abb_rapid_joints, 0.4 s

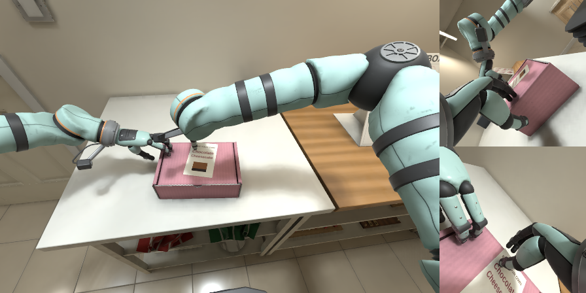R joints 110 38 -93 104 85 -87 124, 535 3 950, 5 0 -100, 100 -1 5, 21, tips 13 19 106, 18 53 106, 4 53 105. L joints 95 67 -99 96 -18 45 64, 507 103 934, 8 -44 -89, 9 90 -43, 43, tips 13 -11 104, 18 -66 106, 3 -67 106. Torso joints 203. Base. Head -8 38. Camera 169 -10 1323, 66 -11 -74, -14 -99 3
T_ROB_R: MoveAbsJ [110.2,38.2,-92.6,103.5,85.4,-87.4,123.9], vmax, fine, tool0;
T_ROB_R: g_MoveTo 21.4;
T_ROB_R: Set_thumb [13.1,19.1,105.8];
T_ROB_R: Set_index [18.0,53.0,105.5];
T_ROB_R: Set_middle [3.6,53.1,105.0];
T_ROB_L: MoveAbsJ [94.7,67.3,-98.6,96.2,-17.6,45.4,64.3], vmax, fine, tool0;
T_ROB_L: g_MoveTo 43.2;
T_ROB_L: Set_thumb [12.5,-10.8,104.4];
T_ROB_L: Set_index [17.6,-66.0,105.5];
T_ROB_L: Set_middle [2.8,-67.0,105.9];
Set_torso [203.0];
Set_base [0.0,0.0,0.0];
Set_head [-8.0,37.7];

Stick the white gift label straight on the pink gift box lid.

T_ROB_R: MoveAbsJ [107.3,38.5,-87.7,92.4,100.5,-82.6,97.5], vmax, fine, tool0;
T_ROB_R: g_MoveTo 19.9;
T_ROB_R: Set_thumb [12.2,22.6,104.8];
T_ROB_R: Set_index [18.0,54.5,105.5];
T_ROB_R: Set_middle [3.6,54.5,105.0];
T_ROB_L: MoveAbsJ [94.1,66.4,-98.9,95.4,-17.9,45.0,64.1], vmax, fine, tool0;
T_ROB_L: g_MoveTo 43.5;
T_ROB_L: Set_thumb [12.5,-11.2,104.4];
T_ROB_L: Set_index [18.5,-67.8,105.5];
T_ROB_L: Set_middle [2.9,-65.1,105.3];
Set_base [0.1,0.0,0.0];
